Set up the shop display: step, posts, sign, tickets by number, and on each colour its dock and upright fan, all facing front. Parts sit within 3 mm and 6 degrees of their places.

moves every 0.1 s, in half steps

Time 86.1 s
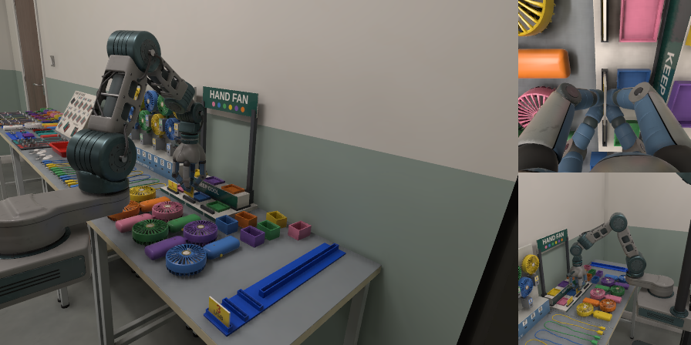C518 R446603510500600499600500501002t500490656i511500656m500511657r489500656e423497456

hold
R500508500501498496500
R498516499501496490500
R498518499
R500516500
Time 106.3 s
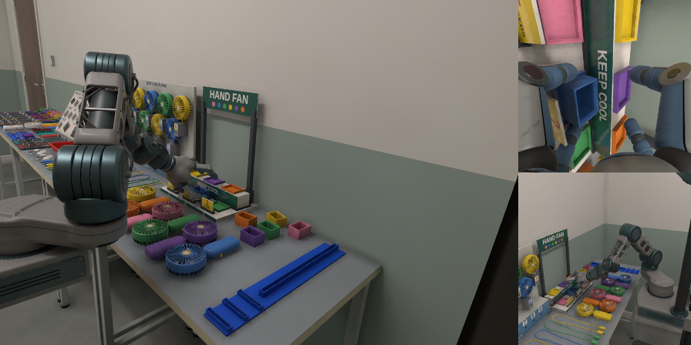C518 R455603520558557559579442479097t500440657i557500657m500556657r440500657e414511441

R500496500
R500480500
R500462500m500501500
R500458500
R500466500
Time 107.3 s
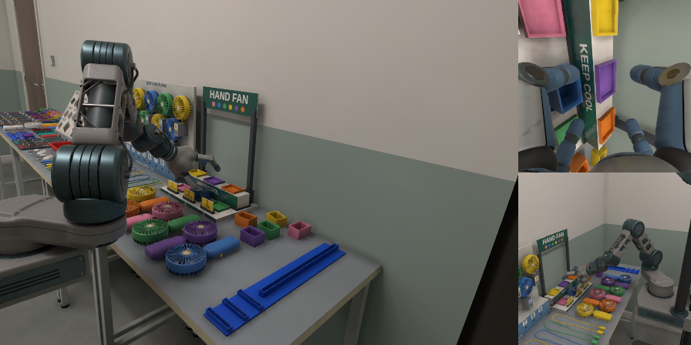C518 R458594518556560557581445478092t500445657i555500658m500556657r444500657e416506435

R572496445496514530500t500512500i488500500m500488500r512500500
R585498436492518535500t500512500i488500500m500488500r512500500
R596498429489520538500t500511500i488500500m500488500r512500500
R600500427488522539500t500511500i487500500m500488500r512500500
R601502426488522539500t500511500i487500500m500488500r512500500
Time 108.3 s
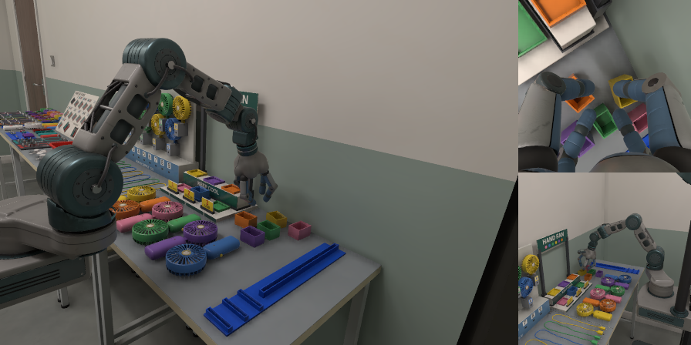C518 R508596479522595522584493447039t500470656i527500656m500528656r471500656e448504416

R600508427480528530500t500501501i501500501m500500501r501500501
R598508426478530529500t500499501i500500501m500500501r500500501
R592512434478528526500t500496502i506500503m500505503r494500503
R579516443482524521500t500499501r497500502
R551528461487516513500m500502501r498500501
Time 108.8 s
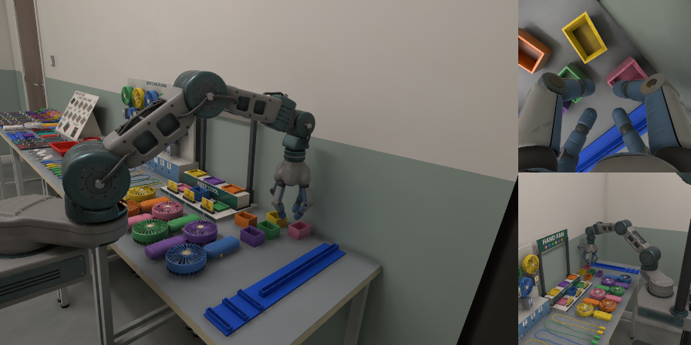C518 R531600461501600502570501429040t500470657i528500657m500529657r471500657e469517423

R524536481t500501500
R507526498497502500500
hold
R500500500
hold
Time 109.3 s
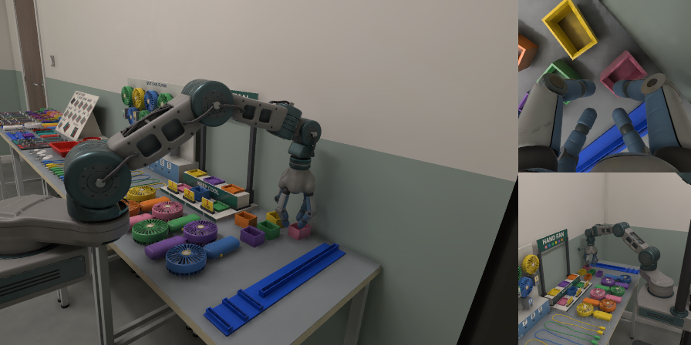C518 R533604460500600500569500428040t500470657i529500657m500529657r471500657e473521425

R500502500
R498520499
R497538497500502500500
R498540499e504516498
R500532500e504516498
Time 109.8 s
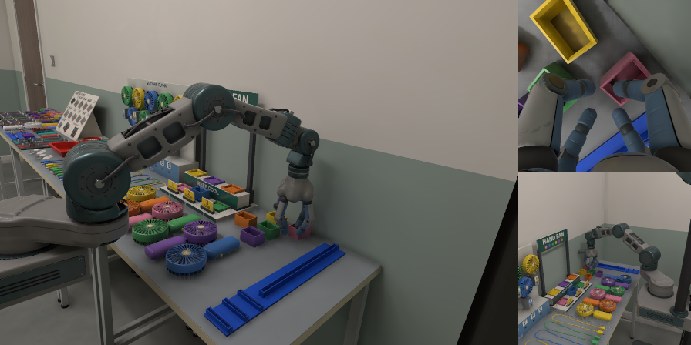C518 R532611460500600500568500427040t500470657i529500657m500529657r471500657e473523425

R500518500e501508498
Re500500500
hold
hold
Rt500505500i495500500m500495500r505500500
hold
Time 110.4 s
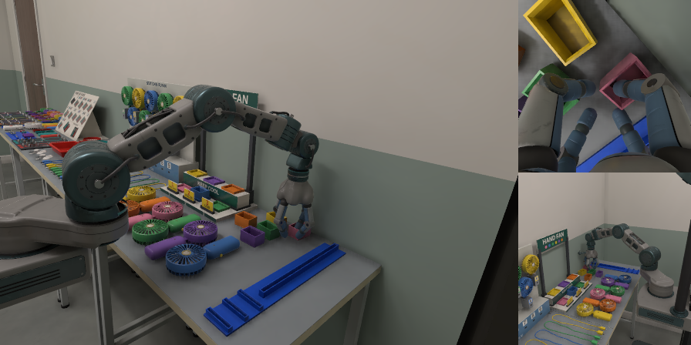C518 R532613460500600500568500427038t500472657i528500657m500528657r472500657e474524425

Rt500505500i495500500m500495500r505500500
Rt500505500i495500500m500495500r505500500
Rt500505500i495500500m500495500r505500500
Rt500505500i495500500m500495500r505500500
Rt500505500i500500499m500495500r505500500
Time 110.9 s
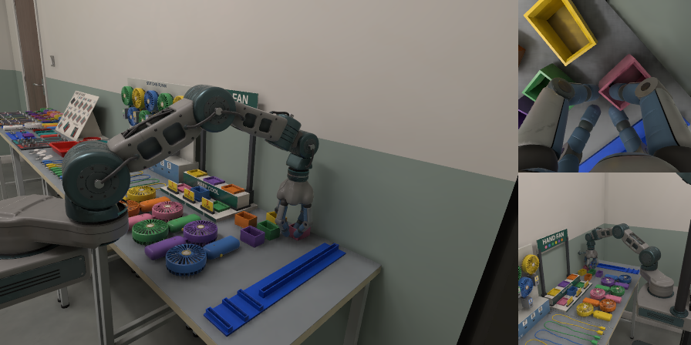C518 R532613460500600500568500427022t500480658i522500658m500521658r479500657e474524425

Rt500505500m500494500r505500500
Rt500505500m500494500r505500500
Rt500505500m500494500r505500500
Rt500506500i500500501m500494500r505500500
Rt500506500m500494500r505500500
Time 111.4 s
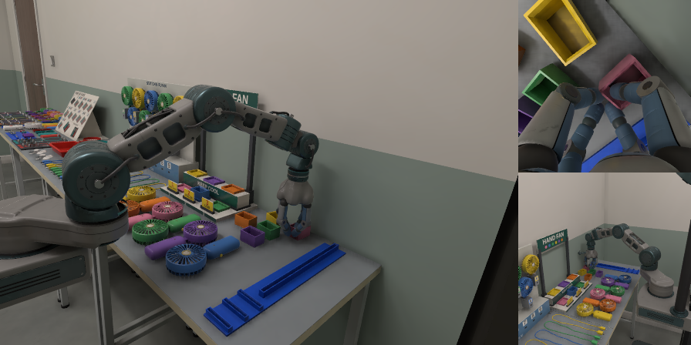C518 R532613460500600500568500427006t500488658i523500657m500513658r487500658e474524425

Rt500506500m500494500r505500500
Rt500505499i500500499m500494499r506500499
Rt500503498i497500499m500496498r504500498
Rt500509495i488500495m500488493r512500493
Rt500514492i480500491m500480488r520500488
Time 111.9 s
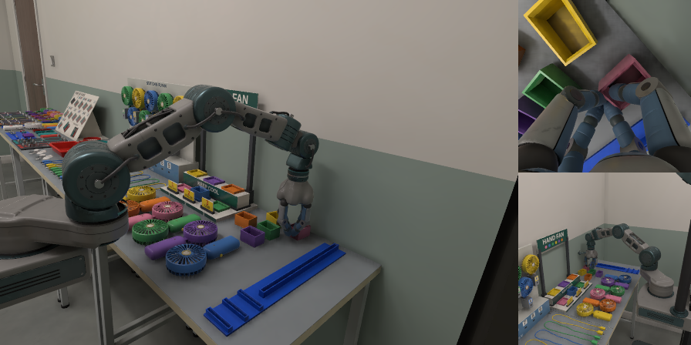C518 R532613460500600500568500427000t500492658i521500657m500509658r488500658e474524425

Rt500517490i476500488m500475484r526500484
hold
hold
R498496499498502499500
R497470497498504499500
R494446495500510500500
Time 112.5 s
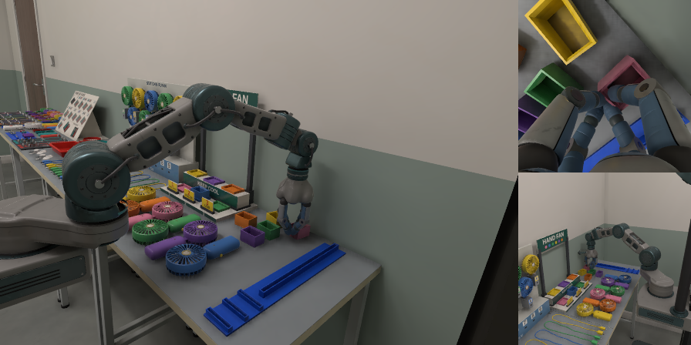C518 R532610460501600500567499426000t500493657i519500657m500508658r489500658e473523425

R483452483501532498500
R469474472500554497500
R460490464497566497500e468464470
R458494463497570497500
R460496461498570496500
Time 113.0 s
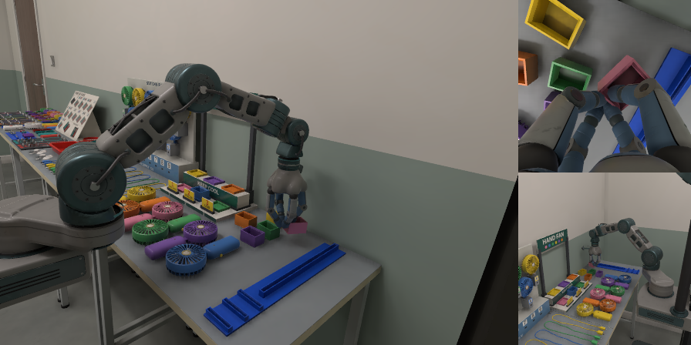C518 R524603452503600498526498404000t500493657i519500657m500508658r489500658e465513418

R460496464498570496500
R460496464501570496500
R460498464501570496500
R460496461501572496500
R460498464499570494500
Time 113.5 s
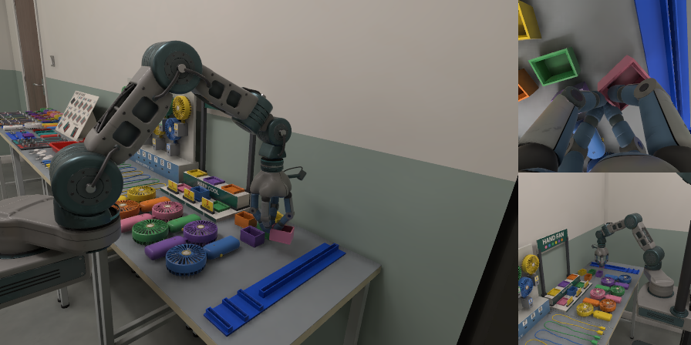C518 R514603442505600496462499407000t500493657i519500657m500508658r489500658e456504411

R463506466499562494500
R469518472501552496500
R483536483501532498500e501506493
R494550495500512500500e515518504
R500544500
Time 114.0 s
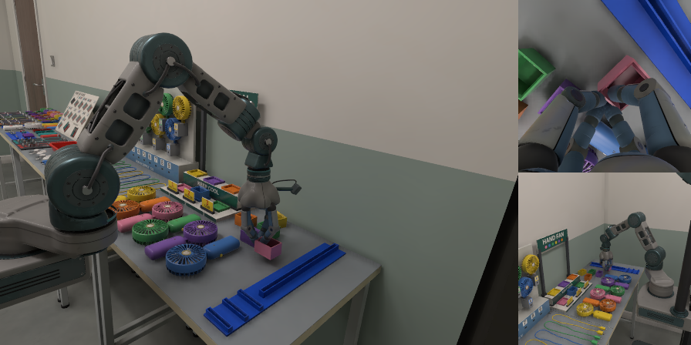C518 R507609436507600494430501428000t500493657i519500657m500508658r489500658e454503408

R499528502
R500512500500500500500
R500504500
hold
hold
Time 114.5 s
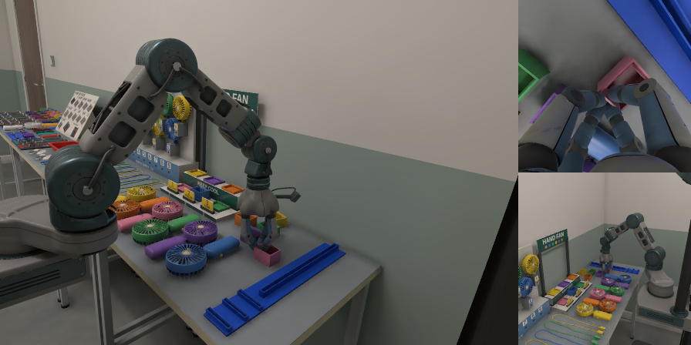C518 R507613436507600494430500428000t500493657i519500657m500508658r489500658e455504409

Rt500512492i482500490m500480487r521500487
Rt500498497i493500495m500497494r505500494
Rt500483500i507500500m500516499r487500499
Rt500478501i511500501m500522500r481500500
Rt500480502i511500501m500521502
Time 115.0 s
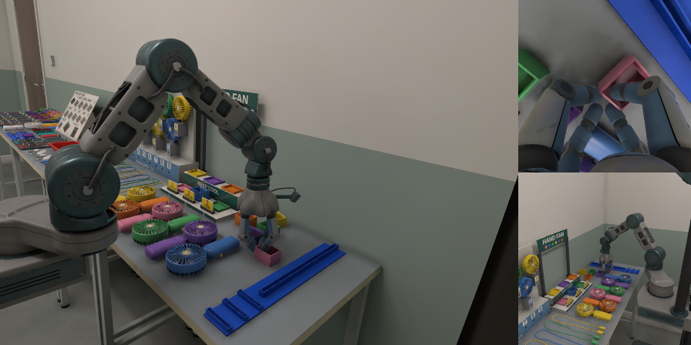C518 R507613437507600494430500428022t500478657i525500657m500519656r479500657e455504409

Ri507500501
Rt500497500i502500500m500505500
Rm500501500
R499492502t500501500
R497476503
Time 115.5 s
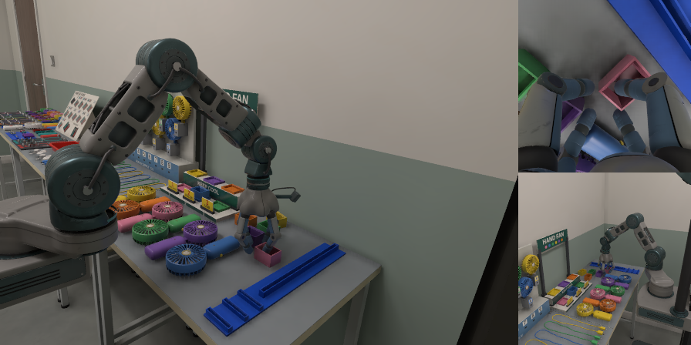C518 R507613437507600494430500428043t500469657i531500657m500531657r470500658e455504409

R497464503
R497458500
R498466499
R500482500
hold
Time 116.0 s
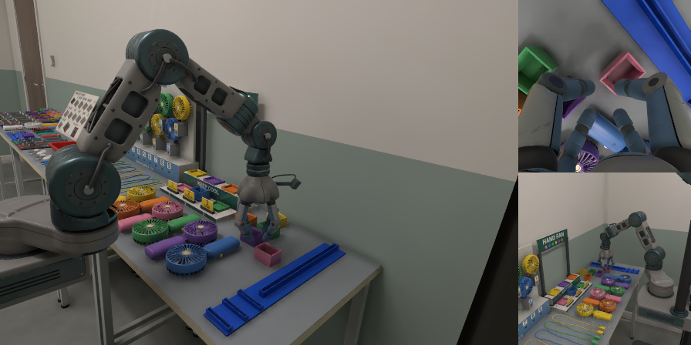C518 R507604437507600494430501428042t500469658i531500657m500531657r470500658e451501407

hold
hold
hold
R501498498503484497500t500494500i506500500m500506500r494500500
R504494498506468492500t500482500i518500500m500518500r482500500
R505490494510452488500t500474500i527500500m500527500r473500500
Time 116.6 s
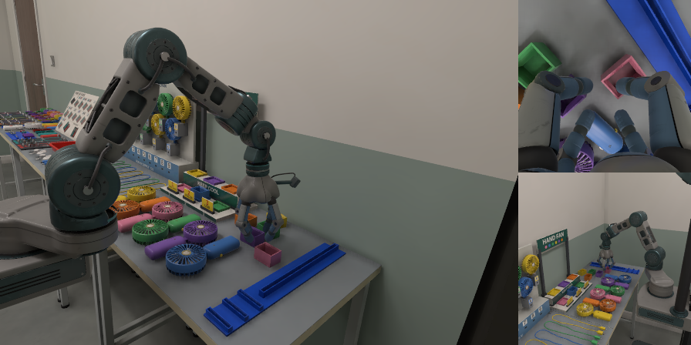C518 R507604437510599497439504421056t500462658i537500658m500537658r463500658e450500406

R507488495512442486500
R508488494510436482500
R508488494509434476500t500496500
R508488494508434475500
R508486494505436473500
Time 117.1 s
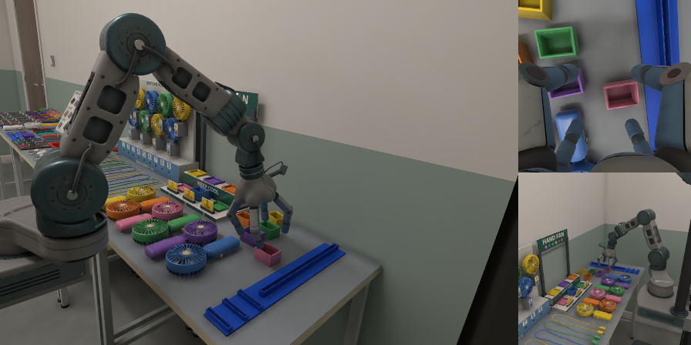C518 R510601436524596515494517402097t500442658i558500657m500558657r442500658e444497395

R508488494502436470500
R508488494501436467500
R509488492500438466500e482502459
R508488494497440463500
R508488494496442461500
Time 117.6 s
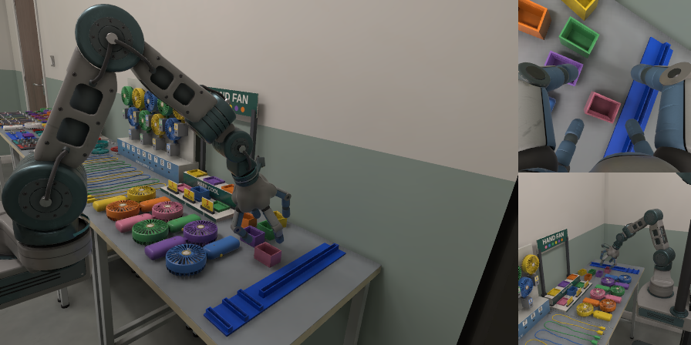C518 R512597435538586533553509416098t500441658i558500657m500558657r442500658e438496385

R509488495493444458500
R508490494492446457500
R508488494490446455500
R508488494489448451500
R509490495487452450500
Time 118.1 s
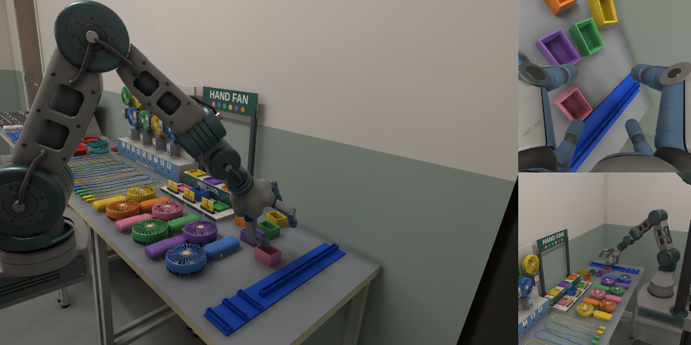C518 R515594434550571549584473453098t500441658i559500657m500558657r442500658e437497379

R507492495486456452500
R507498495488462456500
R505520497492476470500
R504538498496488486500
R500530500499496494500
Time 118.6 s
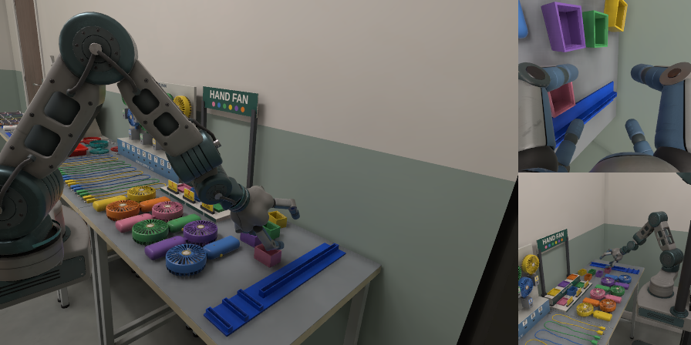C518 R517596433556559558580443480098t500441658i559500657m500558657r442500658e442501376

hold
R498500499500500500500
hold
hold
R502522501
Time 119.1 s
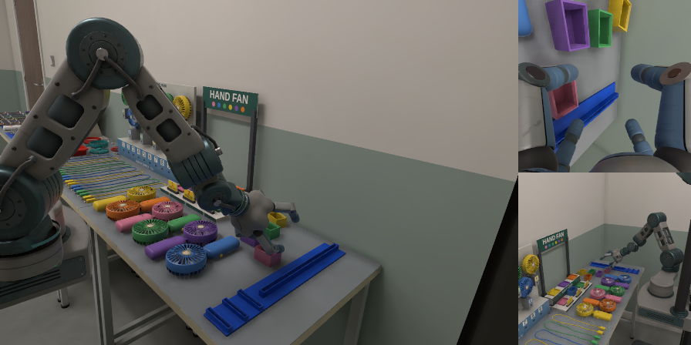C518 R517598433557558558579443480098t500441658i559500657m500558657r442500658e443502376

R503542500
R503546500
R500534500e520522504
R498520499e506514499
hold
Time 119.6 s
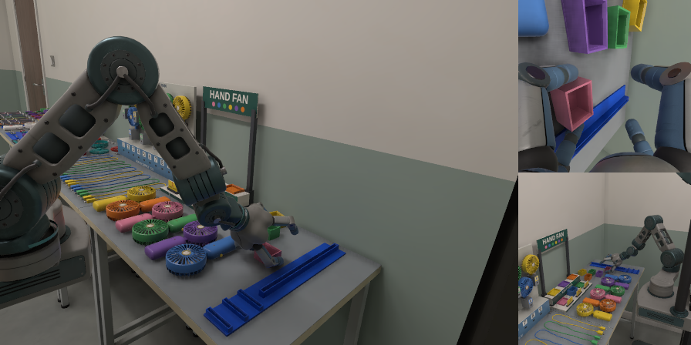C518 R517607433557559558579443480098t500441658i559500657m500558657r442500658e449508377

hold
hold
Rt500506500i494500500m500494500r506500500
Rt500501500i498500500m500498500r502500500
Rt500505499i492500499m500492499r508500499
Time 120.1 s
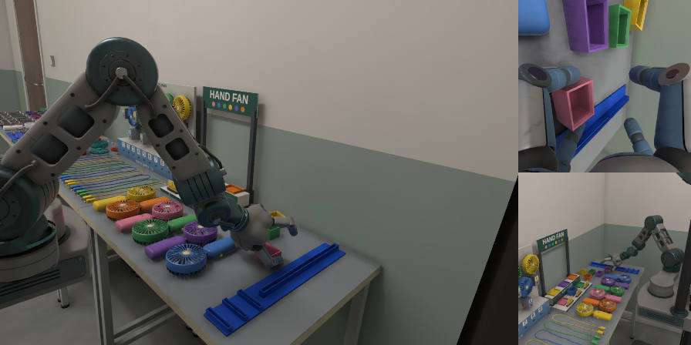C518 R517607432557559558579443480092t500444658i556500657m500555657r445500658e449508377

Rt500505500i495500500m500495500r505500500
Rt500505500i495500500m500495500r505500500
Rt500499500i495500500m500495500r499500500
Rt500502500i497500500m500497500r504500500
Rt500507499i492500499m500492499r511500499
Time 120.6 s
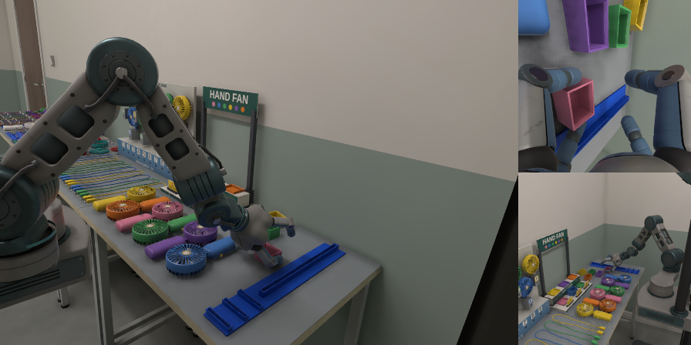C518 R517607432557559558579443480082t500447658i548500657m500548657r448500658e449508377

Rt500512498i487500497m500487497r517500497
Ri487500497m500487497r516500496
Rm500492498
Ri497500499
R499494502i499500500r515500497
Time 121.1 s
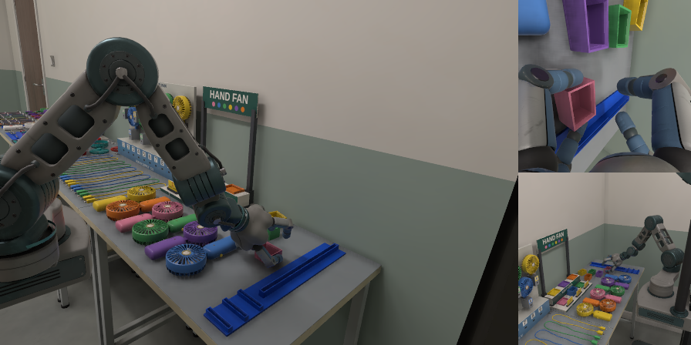C518 R517607432557559558579443480067t500449657i535500654m500535654r450500657e449508377

R497470503i501500500m500501500r514500497
R491448514t500509499i502500501r513500498
R470446542t500508499m500502501
R446458574
R430468596
